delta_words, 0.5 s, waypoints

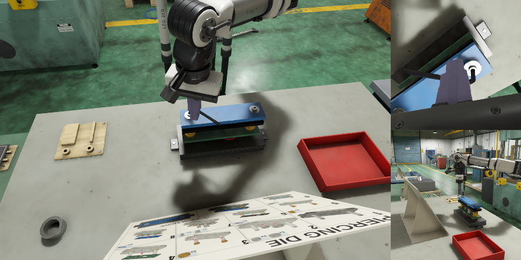R -4 403 368, 1 100 1, -96 0 29, 0. Base. Camera 568, 0 78 62, 100 1 0

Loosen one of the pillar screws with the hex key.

R left 36 away 52 cw 14 open 1 B500500500
